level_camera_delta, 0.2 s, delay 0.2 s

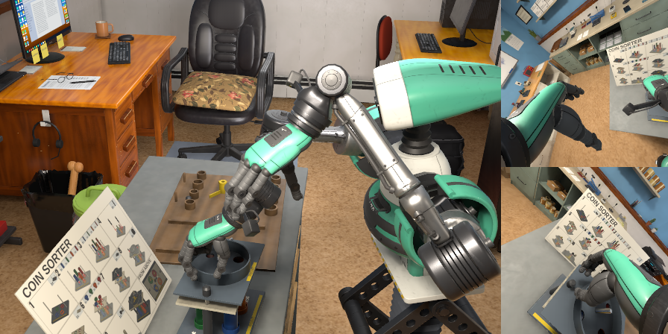R -88 763 1023, -5 100 1, -100 -5 -1, 32, tips 15 22 124, 24 69 126, 6 69 125, -10 41 62, -21 39 55. L 27 497 862, 0 100 1, 93 0 37, 96, tips 15 12 123, 21 -106 124, 4 -106 125, -13 -107 122, -28 -104 102. Base. Camera 977, 0 45 89, 100 -1 0

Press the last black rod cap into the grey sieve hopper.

R487474586500510499498t500502500i500500500m500500500r500500502l500500503 L500500501 B500500500
